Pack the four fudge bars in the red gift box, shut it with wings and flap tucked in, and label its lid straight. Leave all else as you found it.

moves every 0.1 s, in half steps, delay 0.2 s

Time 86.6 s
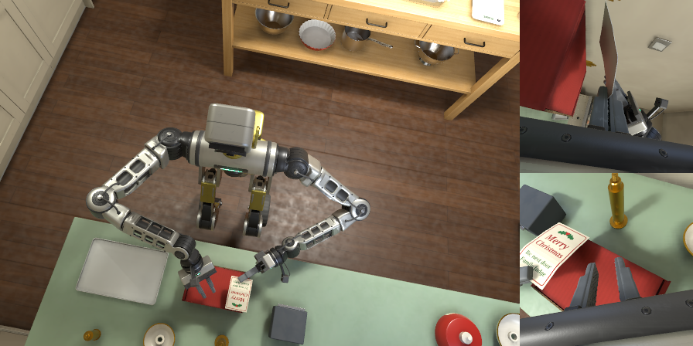C568 R482820262537573442416500446024e399773328 L506821274416503446500400495000e616811337

R481494490496468499491 L422502525
R477494489496464499500 L431502520501502498500
R477496491496464501495 L452502515501502498500
R484494493496472501500e490508509 L477502507
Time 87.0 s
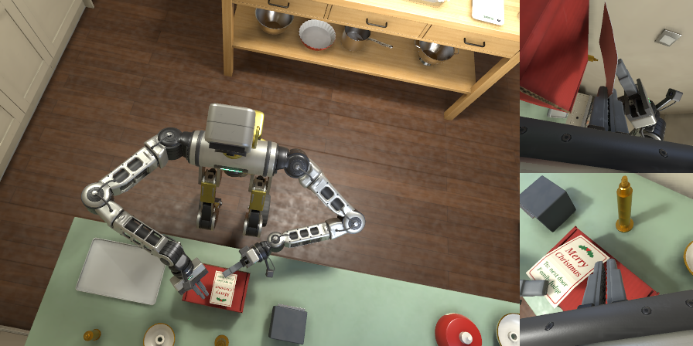C568 R479819260548571448427499431005e395774330 L492822278416504447499400494000e610810327

R491494496496482499500e493506506
R496498499498490499500e497504503
R498502500500496500500
hold
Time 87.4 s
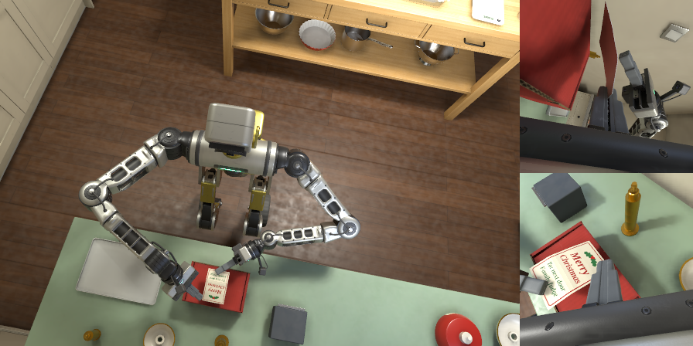C568 R476818259557569456441497419000e392776333 L488822280415505447498400493000e605810322

R500500500
R502500500
R510508500 L500506500502500500500
R522518499 L500516502504500499500
R540532497 L500524502506500499500
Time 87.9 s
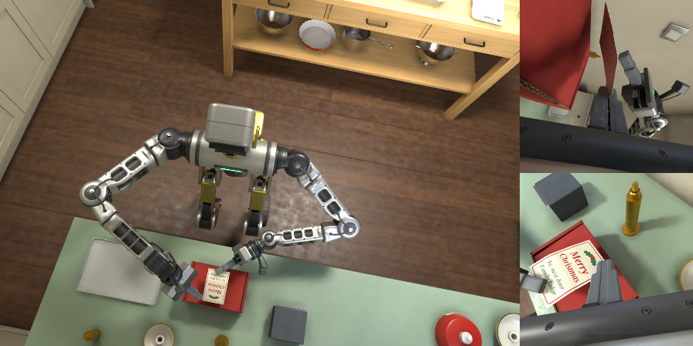C568 R476818259557569456441497419000e392776333 L488822279415505447499400493000e605810322

R556546495 L502528500508500498500
R549550499 L502528500508500500500
R529544499 L502524500506500501500
R512534499 L500512500
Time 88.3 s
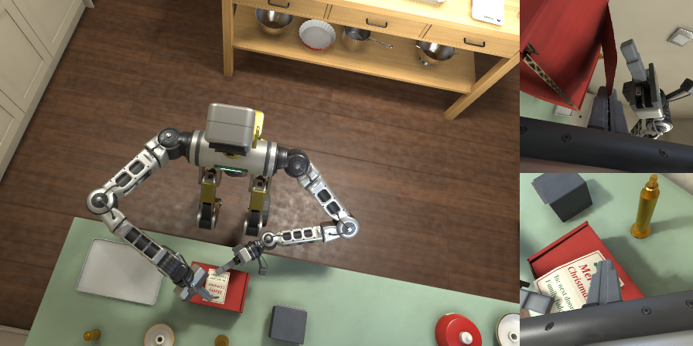C568 R486827258557570457442497419000e398778328 L488828280415508447497401488000e605812323

R506528499 L500504500500500498513
R502516500
R500506500 L500500500500500500500
hold
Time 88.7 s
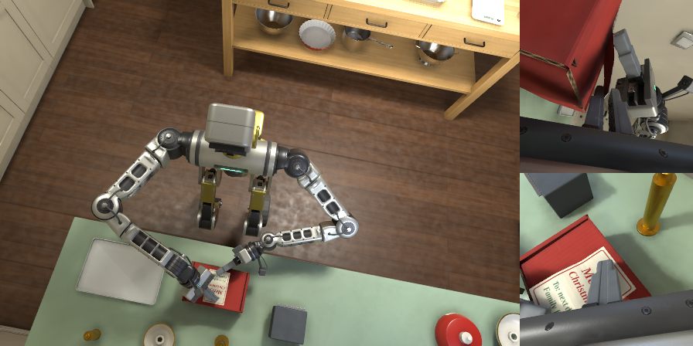C568 R488833258557569456442497419000e401782325 L488830280416509447497401487013e605813323

L500500502
L500500510
L504498524
L508498533
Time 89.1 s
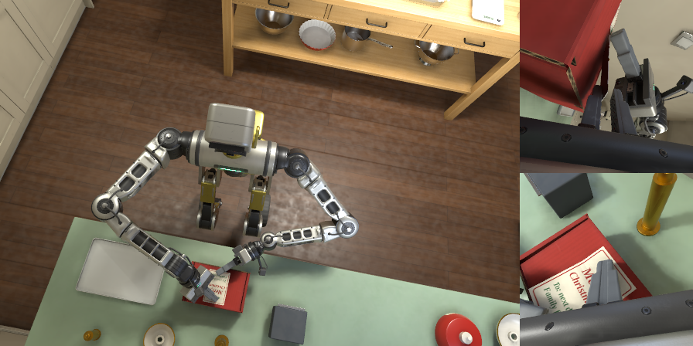C568 R488833258557569456442497419000e401782325 L488830280416509447497401487013e605813323

L509498537
L506516535
L504540526
L500540508
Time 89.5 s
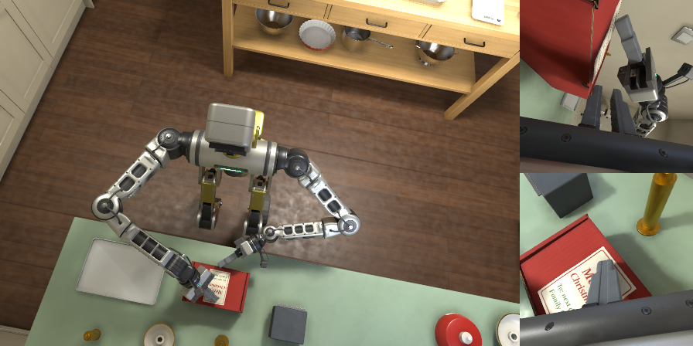C568 R488833258557569456442497419000e401782325 L490830287415509447497401487013e607813326

L498528490
R502504510 L499516488
R504504524 L499506496
R506504535
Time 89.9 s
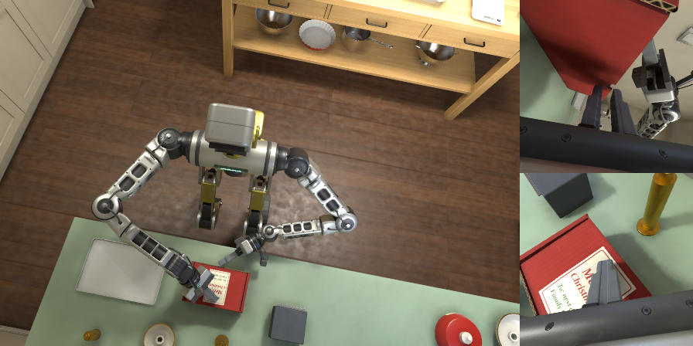C568 R488833258557569456441497419000e401782325 L490837288416509447497401487013e606819330

R508504543
R509506545e490492509
R508506543
R508506543
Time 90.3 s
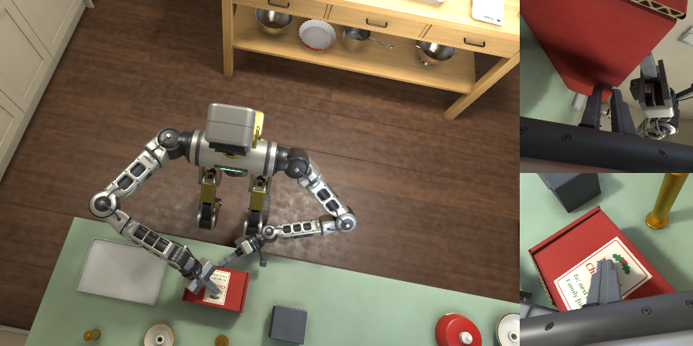C568 R490834267557569456441497419000e398781327 L490838289415509448497401487013e606819330

R509506545
R508506541
R508504535
R506504523502500501500
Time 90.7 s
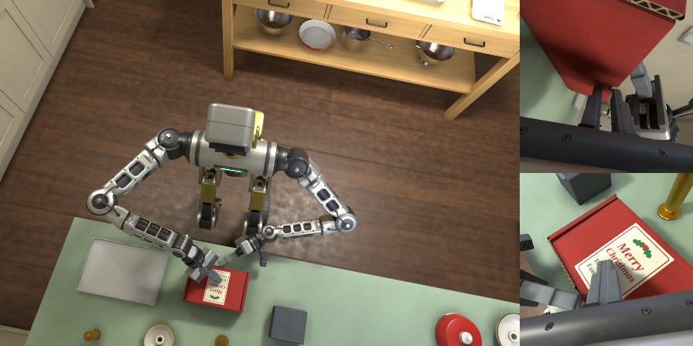C568 R492834276557569456441497419000e396782329 L490838289415509448497401487013e606819330

hold
hold
hold
R498486500 L510498508
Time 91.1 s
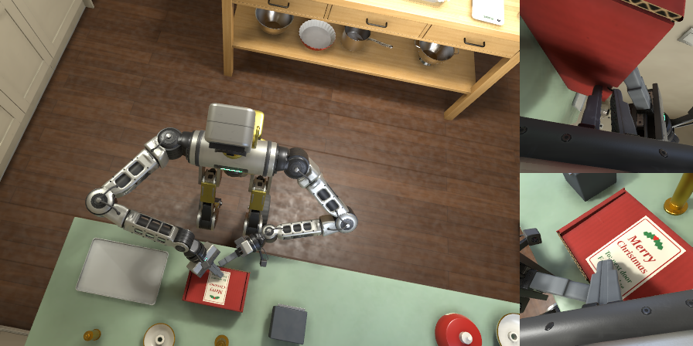C568 R492834279557569456441497419000e395782329 L490838289415509448497401487013e606819330

R491468504500500500516 L523494517500502500508
R464450515e470466532 L545482524500510500500
R440448524500500500521 L561470525500518502517
R449464520 L549476515500516502500
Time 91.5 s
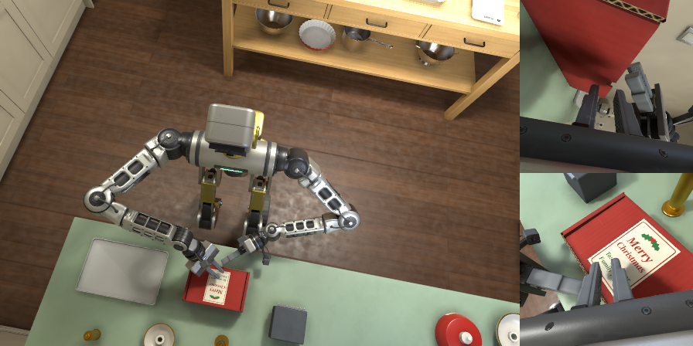C568 R490830280557570456441497419016e394780330 L494837291415509449497401486021e609818332

R474482510 L526490504500510500500e519488528
R485492506 L510494500500508500500e508502519
R483492506 L501488504500508502500e498534535
R483492508 L507490504500506502500e491558558
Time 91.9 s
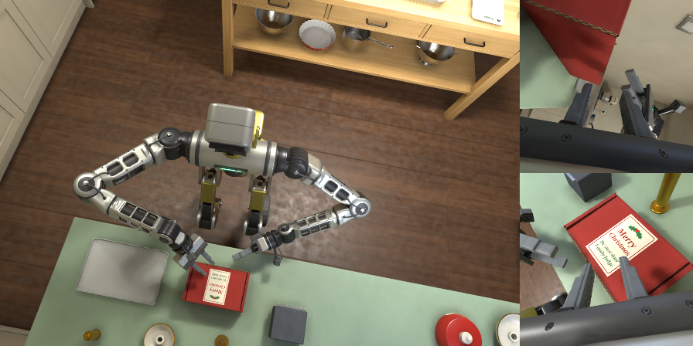C568 R481823283557570456441497419036e386775340 L503832293409509459496401487039e618813344

R485492506 L524496496500504498500e490552564
R485492506 L527498492e495530547
R483492506 L519494495500504500500e498514525
R483494508 L514492499500506500500
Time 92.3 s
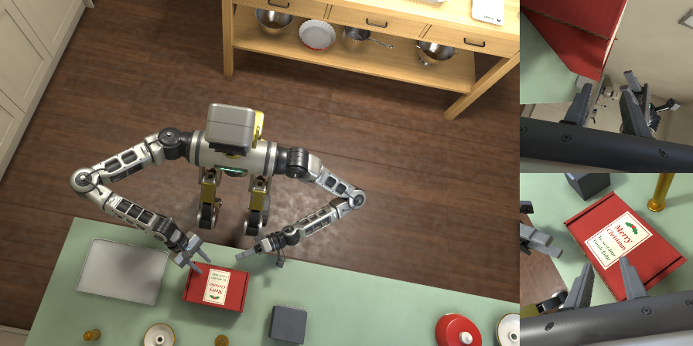C568 R478821285557570456441497419036e384775343 L506831294408510462495401487039e617821353

R483492506 L515490501500506500500
R483492508500500500516 L516490500498506500517
R462482515 L534484498500514500500
R432466526500500500523 L559472498500524500521
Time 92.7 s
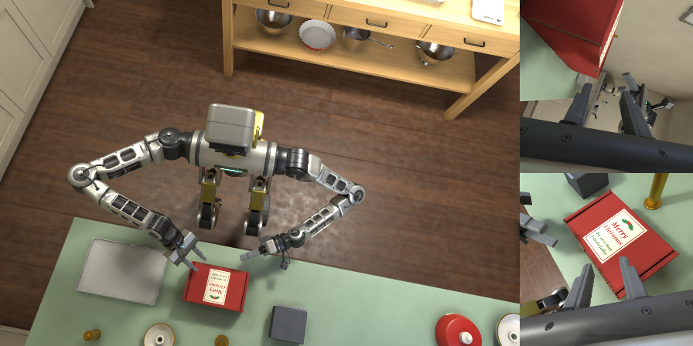C568 R474819286557570456441497419036e381775347 L510829293407510466494401487039e617823357

R431466529 L560468502498524500500
R452476522 L542476502500518502500
R476488510 L522488499500510502500
hold
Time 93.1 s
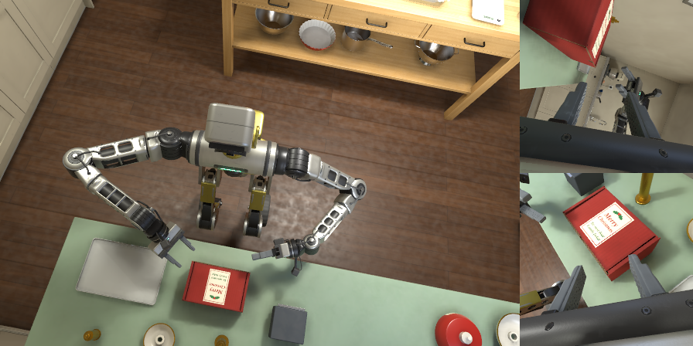C568 R460813292557569456441497419060e374776363 L522823294402510482493401488060e619821361

hold
hold
hold
L500500500
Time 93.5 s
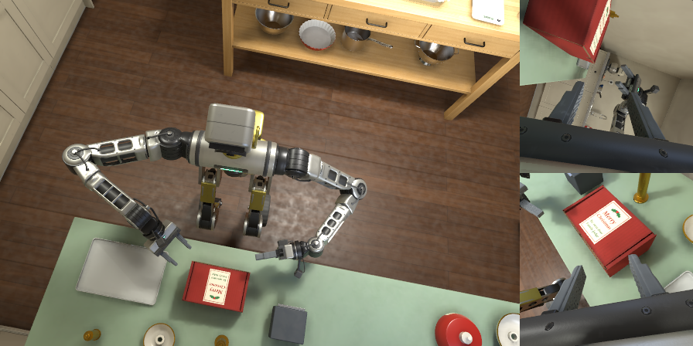C568 R459812293557570456441497419060e374776364 L523823293402509483493401489060e619821361

hold
hold
hold
hold
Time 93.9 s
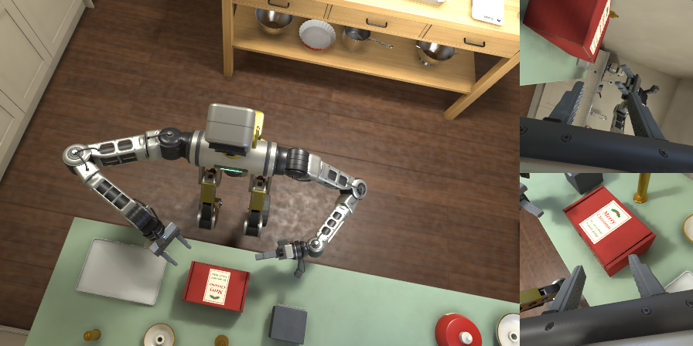C568 R459812292557570456441497419060e374776364 L523823293402509483493401489060e619821361

hold
hold
hold
hold
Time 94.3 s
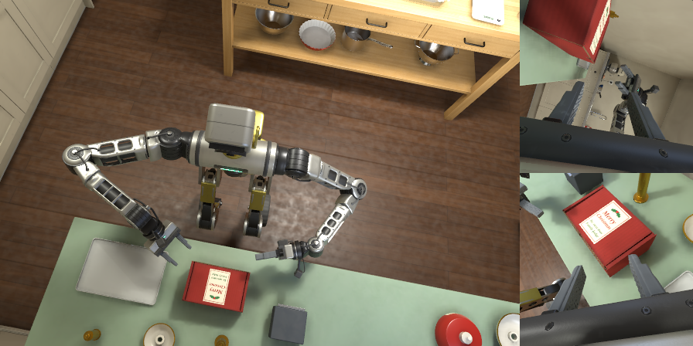C568 R459812292557570456441497419060e374776364 L523823293402509483493401489060e619821361

done
